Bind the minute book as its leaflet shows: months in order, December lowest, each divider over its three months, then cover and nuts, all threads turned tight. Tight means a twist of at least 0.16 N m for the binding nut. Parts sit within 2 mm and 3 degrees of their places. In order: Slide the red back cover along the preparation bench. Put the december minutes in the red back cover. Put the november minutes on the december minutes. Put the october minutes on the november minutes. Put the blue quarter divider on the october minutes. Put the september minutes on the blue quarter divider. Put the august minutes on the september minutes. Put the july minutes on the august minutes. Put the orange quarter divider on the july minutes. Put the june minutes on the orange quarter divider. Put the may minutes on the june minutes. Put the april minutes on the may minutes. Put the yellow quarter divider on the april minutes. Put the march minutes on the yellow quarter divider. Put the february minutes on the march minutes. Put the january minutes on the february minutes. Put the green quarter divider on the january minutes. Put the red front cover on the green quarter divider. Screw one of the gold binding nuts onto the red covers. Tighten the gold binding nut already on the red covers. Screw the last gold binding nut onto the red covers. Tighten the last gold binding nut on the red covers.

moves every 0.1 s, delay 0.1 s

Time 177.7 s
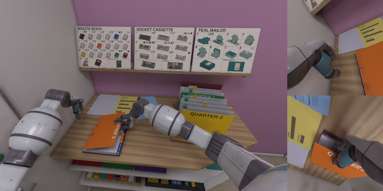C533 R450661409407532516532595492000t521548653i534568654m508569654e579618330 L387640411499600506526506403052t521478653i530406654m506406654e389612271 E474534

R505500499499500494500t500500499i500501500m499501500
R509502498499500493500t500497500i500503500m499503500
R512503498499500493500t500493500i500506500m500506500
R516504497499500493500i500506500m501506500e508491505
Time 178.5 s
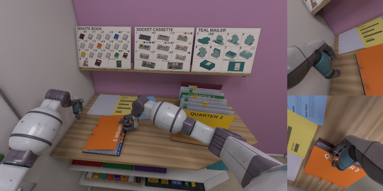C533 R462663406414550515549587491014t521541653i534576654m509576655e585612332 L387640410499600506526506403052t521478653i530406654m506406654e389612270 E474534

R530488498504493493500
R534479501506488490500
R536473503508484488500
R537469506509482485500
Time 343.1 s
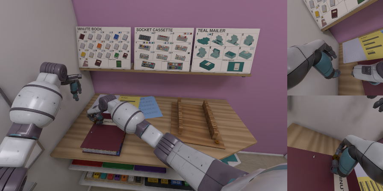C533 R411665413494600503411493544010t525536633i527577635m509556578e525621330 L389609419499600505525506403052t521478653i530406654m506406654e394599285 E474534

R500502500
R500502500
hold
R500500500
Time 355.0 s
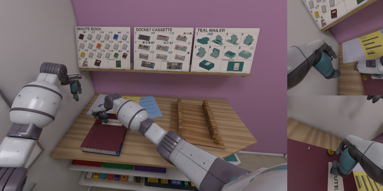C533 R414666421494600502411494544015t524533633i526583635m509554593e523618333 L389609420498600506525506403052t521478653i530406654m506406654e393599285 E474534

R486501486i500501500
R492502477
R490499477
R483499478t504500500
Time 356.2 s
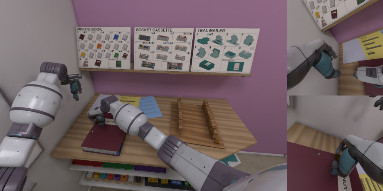C533 R417666414495600503410494544018t524532633i525587636m509554593e530623330 L389610420499600505526506403052t521478653i530406654m506406654e395599285 E474534

R515502518i500496499
R499501519i500495499
R479499517
R476499502i500499500
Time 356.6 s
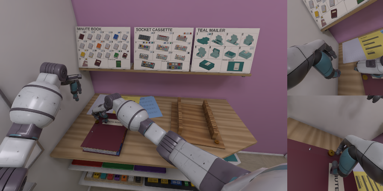C533 R414666421494600502411494544016t524532633i526582635m509554593e523618333 L389609419498600506525506403052t521478653i530406654m506406654e393599285 E474534

R485501485i500501500
R491502477
R489498476
R482499477t505501500
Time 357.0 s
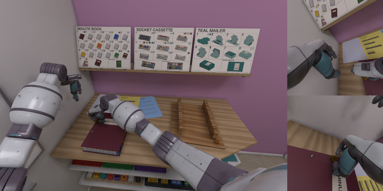C533 R409666413494600502411494544018t522531634i526583635m509554593e523621331 L389609419498600505525506403052t521478653i530406654m506406654e393599285 E474534

R480500480t505503499
R499501482
R522501485t500501499
R527501500t499500500
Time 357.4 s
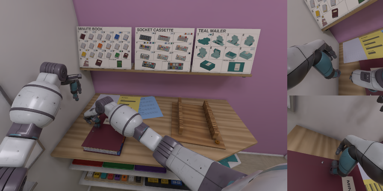C533 R413667406495600503411494544015t525533633i526583635m509554593e528625327 L389610419499600505526505403052t521478653i530406654m506406654e395599285 E474534

R516498515
R509499522
R508502521
R515502522
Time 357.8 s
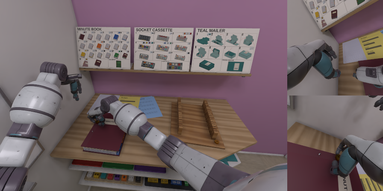C533 R416666413494600503410494544017t525533633i526587636m509554593e529623330 L389610420499600506526506403052t521478653i530406654m506406654e395599286 E474534

R515501519i500496499
R500500519
R480499516
R476499501
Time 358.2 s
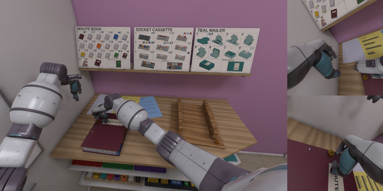C533 R413666421494600502411494544015t525533633i526583635m509554593e523618333 L389609420498600506525506403052t521478653i530406654m506406654e393599285 E474534

R485501485i500501500
R491502477
R489500476
R482499477
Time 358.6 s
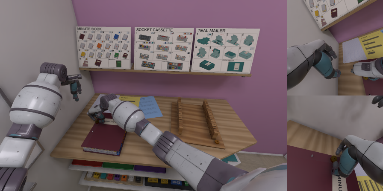C533 R409666413494600502411494544018t522531635i526584635m509554593e522621330 L389609419498600505525506403052t521478653i530406654m506406654e393599285 E474534

R480500480t505502498
R499500482
R522502485t500501499e529512495
R526501500t499500500
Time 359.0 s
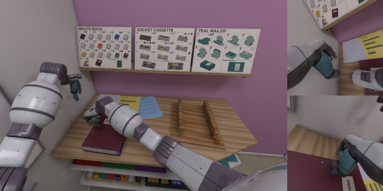C533 R412667406495600503411494544016t526533633i526584635m509554593e529625328 L389610419499600505526505403052t521478653i530406654m506406654e395599285 E474534

R516498515
R509499522
R509502521
R515502521
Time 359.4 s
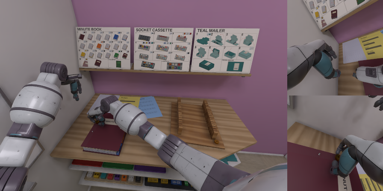C533 R416666414494600503410494544017t525533633i526587635m509554593e529622331 L389610420499600505526506403052t521478653i530406654m506406654e395599286 E474534

R515501518i500496500
R499501519
R480499517
R476499502
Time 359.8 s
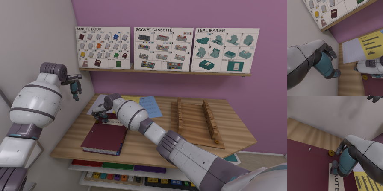C533 R414666421494600502411494544016t525533633i526583635m509554593e523617334 L389609420498600506525506403052t521478653i530406654m506406654e393599285 E474534

R485501485i500501500
R491502477
R489499476t503501501
R482499477
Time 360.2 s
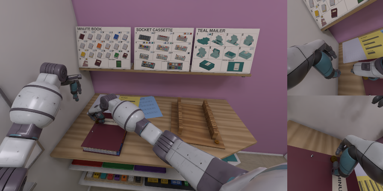C533 R410667413494600502411494544018t521530635i526584635m509554593e523620331 L389609420498600505525506403052t521478653i530406654m506406654e393599285 E474534

R479500480t506502500
R493500491t504503499
R515501503t501501499
R522500511t499500500
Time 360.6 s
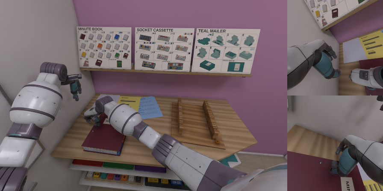C533 R410667411495600503411494544016t526533634i526584635m509554593e526622330 L389610420499600506526506403052t521478653i530406654m506406654e395599285 E474534

R515499512t498500500
R505499508
R500501503
hold
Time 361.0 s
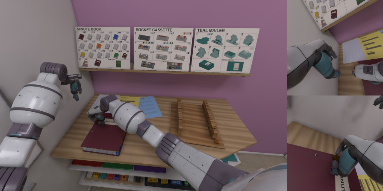C533 R413667414494600503411494544015t524533634i526584635m509554593e526621331 L389610420499600505525506403052t521478653i530406654m506406654e394599285 E474534

hold
hold
hold
R500499500
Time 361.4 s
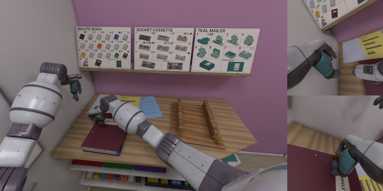C533 R413666414494600503411494544016t524533634i526584635m509554593e526621331 L389609420499600506525506403052t521478653i530406654m506406654e394599285 E474534

R501499500
hold
hold
hold
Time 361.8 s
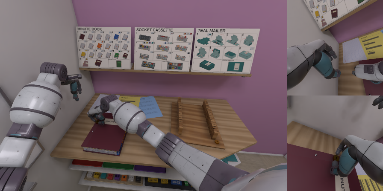C533 R413666414494600503411494544016t524533634i526584635m509554593e527621331 L389610420499600505525506403052t521478653i530406654m506406654e394599285 E474534

R501501501t500503500i500497500
R501503502t500505500i501495500
Ri501495500
Rt500501500i500500499
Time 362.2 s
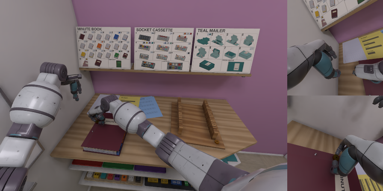C533 R413667414494600503411494544011t524536634i526581636m509554593e527621331 L389610420499600505525506403052t521478653i530406654m506406654e394599285 E474534

Rt501503497i501495497m500500498
Rt501510495i502488495m500499496
Rt502515493i503484493
R500500500500501500500m500500496
R501499500500507500500t502516494i502485493m500500496
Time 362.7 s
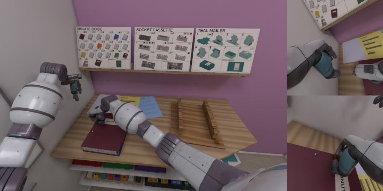C533 R414667414495600503411494544008t524537632i527578634m509553590e527621331 L389610420499600505525506403052t521478653i530406654m506406654e394599285 E474534

R501499500500513500500m500500496
R501499500500516500500m500500496
R501499500500517500500m500500496
R501500500501517500500
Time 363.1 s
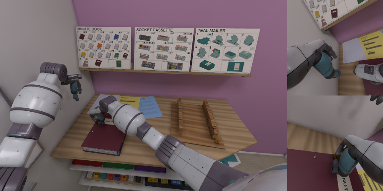C533 R414667414495600503422494562008t522537633i526579635m509554584e526625328 L389610420499600506525506403052t521478653i530406654m506406654e394599285 E474534

R501500499501517500500i503484493m500500496
R499500498501517500500
R499500498500516500500
R499499498500510500500t504515493m500502498
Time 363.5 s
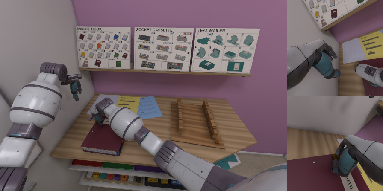C533 R414667415496600504439494579007t522538633i527578634m509554580e523628323 L389610420499600505525506403052t521478653i530406654m506406654e394599285 E474534

hold
hold
hold
R497500497501506499500
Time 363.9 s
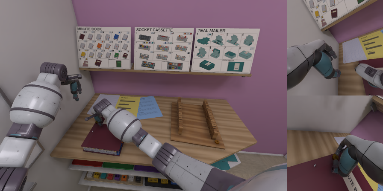C533 R414667414496600505442494581008t522538632i527578634m509556579e523629322 L389610420499600505525506403052t521478653i530406654m506406654e394599285 E474534

R497500496501513499500
R497500496501516500500
R498500497500516500500
R498500497500516499500e486501494
